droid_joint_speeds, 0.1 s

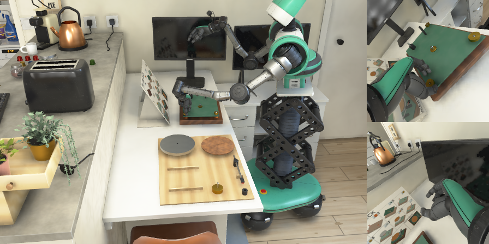R joints 41 16 -8 116 7 -91 79, 604 -199 382, 59 50 -64, 65 -76 1, 20, tips 14 23 124, 15 71 126, 7 44 74, -10 40 66, -22 39 59. L joints 53 22 -32 55 75 -87 -83, 564 169 71, 0 -1 -100, 7 100 -1, 39, tips 23 -21 124, 24 -75 125, 6 -75 125, -10 -40 66, -22 -39 59. Torso joints 265. Base. Camera 185 1952 1034, 19 -85 -49, -98 -21 -2

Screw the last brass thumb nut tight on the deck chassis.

[-0.01, 0.00, 0.01, 0.01, 0.00, 0.00, 0.00, 0.79, 0.000, 0.000, 0.000, 0.000, 0.000, 0.000, 0.000, 0.000, 0.000, 0.000, 0.000, 0.000, 0.000, 0.000, 0.000, 0.01, 0.02, 0.02, -0.04, 0.01, -0.02, -0.05, 0.54, -0.020, 0.005, 0.004, 0.000, 0.000, 0.000, 0.000, 0.000, 0.000, 0.000, 0.000, 0.000, 0.000, 0.000, 0.000, 0.000, 0.000, 0.000, 0.00]
